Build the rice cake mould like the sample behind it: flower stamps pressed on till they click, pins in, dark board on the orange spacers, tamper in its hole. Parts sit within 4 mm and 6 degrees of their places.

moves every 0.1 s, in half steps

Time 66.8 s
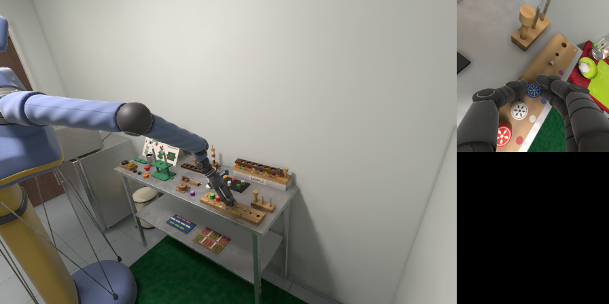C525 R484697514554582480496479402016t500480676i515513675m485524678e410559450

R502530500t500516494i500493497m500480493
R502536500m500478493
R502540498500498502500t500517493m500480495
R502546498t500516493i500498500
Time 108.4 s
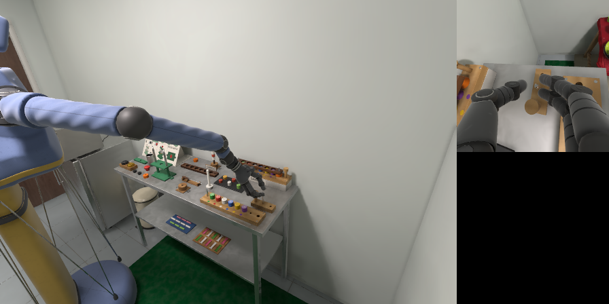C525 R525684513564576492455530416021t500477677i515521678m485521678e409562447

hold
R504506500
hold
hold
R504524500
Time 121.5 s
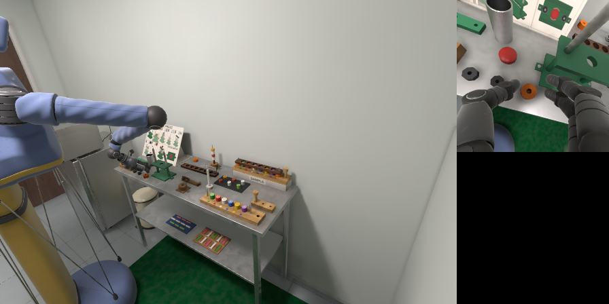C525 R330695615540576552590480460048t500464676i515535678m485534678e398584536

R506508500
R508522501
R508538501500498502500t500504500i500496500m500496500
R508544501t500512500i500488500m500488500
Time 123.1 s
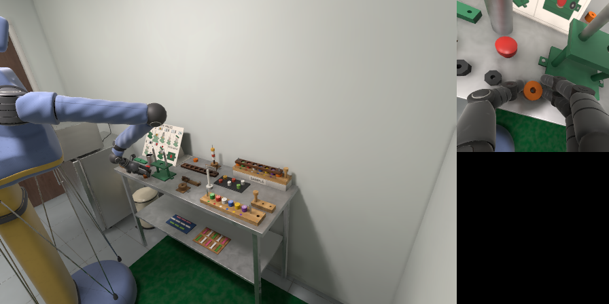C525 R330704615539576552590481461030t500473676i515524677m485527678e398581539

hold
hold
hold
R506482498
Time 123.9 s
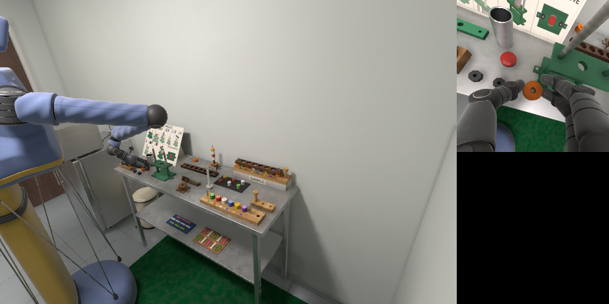C525 R330689614538577552590481461029t500473677i515524677m485527678e400582533

R548442476500512498500t500506498i500497499m500493498e490406571
R565468467498524498500t500507498i500497499m500492498e478386601
R573488460498532498500m500491498e465388612
R586496452498538498500t500507498i500498500e457380611
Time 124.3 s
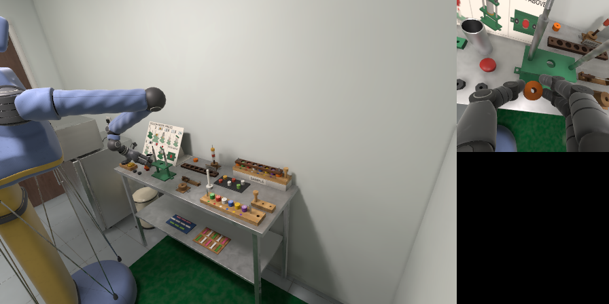C525 R343680606546576545583481447027t500475676i515520676m485527678e399563544

R595496445498538498500t500508498i500498500m500490498e452368599
R599496441498538498500e453372583
R599496441498538500500i500498499m500489497e475408542
R597496441498538500500e498448500
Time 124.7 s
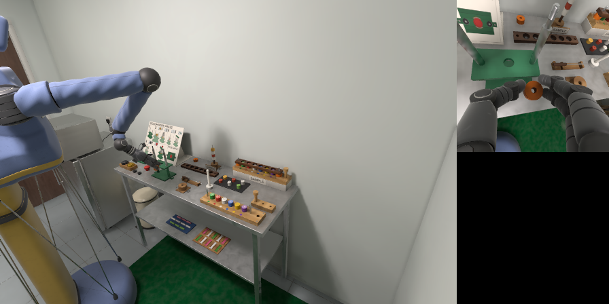C525 R362679594557576532566481427025t500475676i515518676m485528679e395541554

R597498441498538500500t500506498i500500501e514472471
R597496441498538500500t500507498i500500501e517472465
R593500441498536500500t500506498e517476463
R591498445498536500500i500501500m500490498e517474459
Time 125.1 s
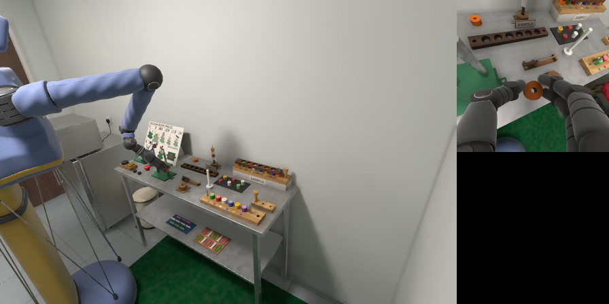C525 R382677582563576516545481413025t500475676i515518677m485528679e401536542

R591498445498536500500i500500499m500489497e518476455
R593498445498536500500i500501500m500490498e518478451
R593496443500534500500t500503499i500503501m500492498e516478451
R593498443500534500500i500503501
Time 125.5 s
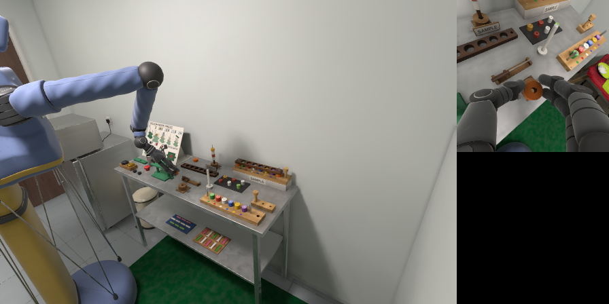C525 R401676570565576499521481404027t500475677i515520677m485528679e406532528

R593498443500536500500t500503499
R593498443500536500500
R593496445500536500500
R593496445498534500500e510484453
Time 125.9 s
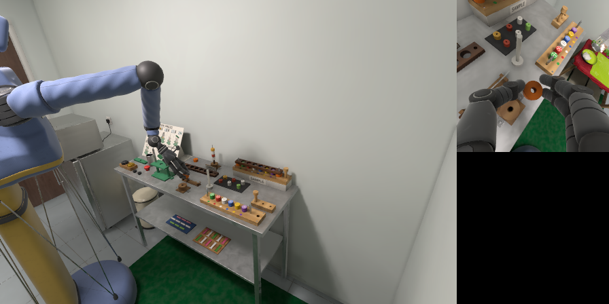C525 R420675557562576482495481402028t500474677i515521677m485527679e410531514

R593498445498534500500m500493498e507486458
R593498443500536500500e505488462
R593498445500536500500e505492462
R590498447500534500500
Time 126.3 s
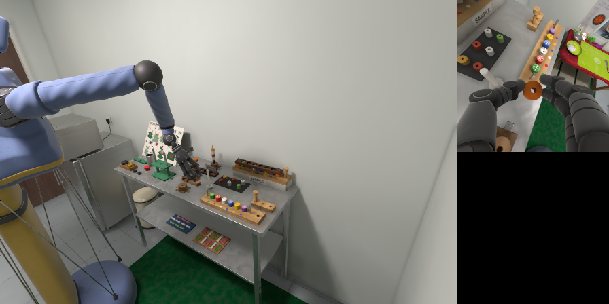C525 R439673545555576467471481406028t500474677i515521677m485527679e411530504

R582502452500532498500
R559520464500522498500e506524476
R536536479500510500500e505532486
R517540489
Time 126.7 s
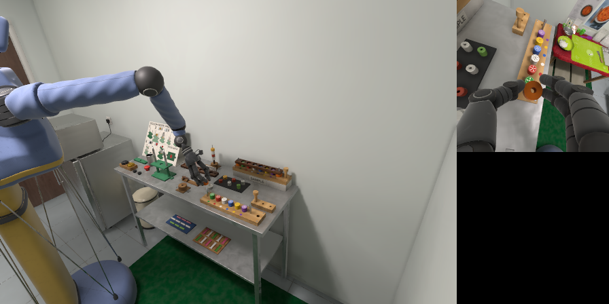C525 R449677538550576459458480411028t500474677i515521677m485527679e413535498

R506532498
R502524502
R502516500
R502512498
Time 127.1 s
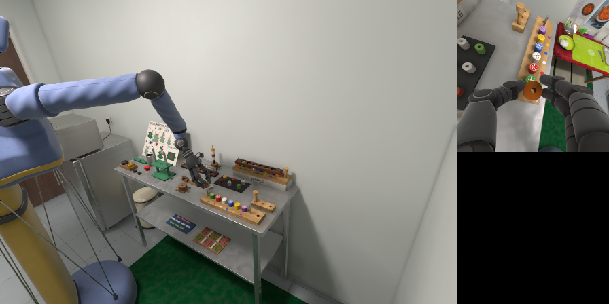C525 R449681538550576460458481411028t500474677i515521677m485527679e413538499

R502510498
hold
R504506500
hold
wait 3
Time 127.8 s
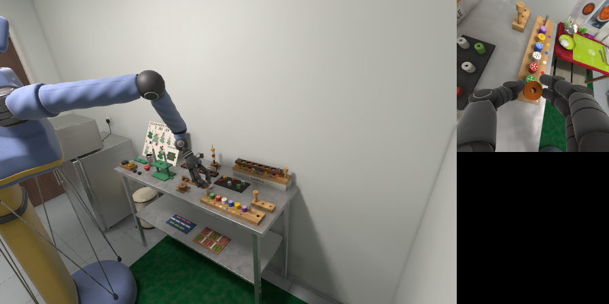C525 R449682538550576460458481411028t500474677i515521677m485527679e413539499

R504512498
R506518498504500502500
R506520500
R506518500
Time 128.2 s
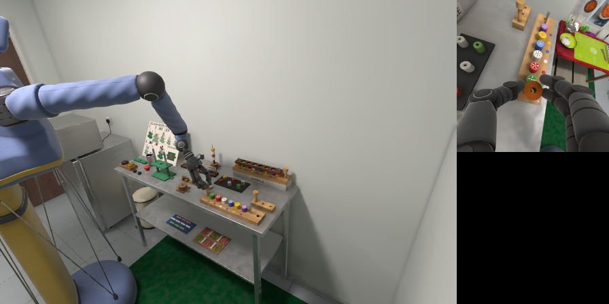C525 R450684538550577461458482411028t500474677i515521677m485527679e413540498

R502522500
R502526500
R502536500
R502546500
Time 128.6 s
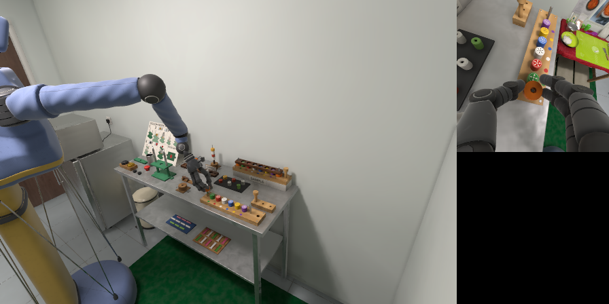C525 R450689538550577461458482411028t500474677i515521677m485527679e413543500

R504550498
R504546498
R502536500e501530490
R502524500e501528482
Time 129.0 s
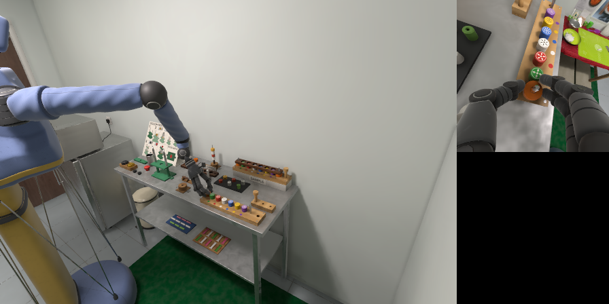C525 R450697538550577461458482411028t500474677i515521677m485527679e413551501

R502516498e501514488
Re500502496
Rt500505498i500498499m500493498
Rt500505499
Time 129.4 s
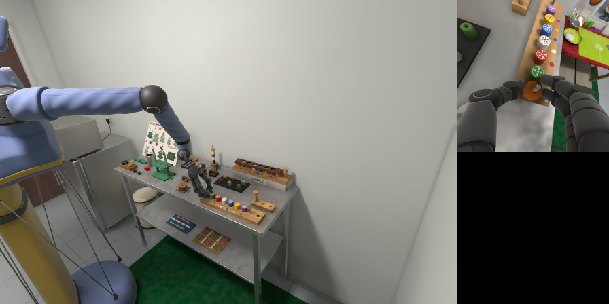C525 R450698538550577461458482411028t500474677i515522677m485527678e413553499

Rm500492498
Rt500506499i500497500m500491498
Rt500507498
Rt500508497i500496499m500490497
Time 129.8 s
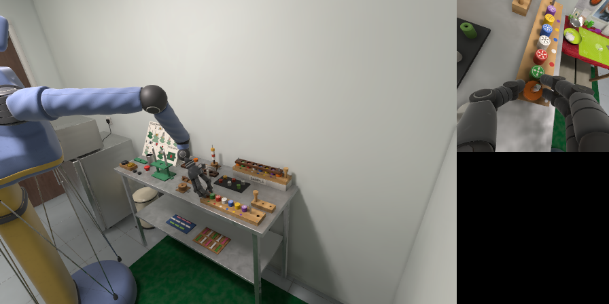C525 R450698538550577461458482411028t500474677i515522677m485527678e413553499

Rt500509497i500495499m500489497
Rt500505498i500497499m500493498
Rt500501500i500499500m500499500
Rt500498500i500502500m500501500
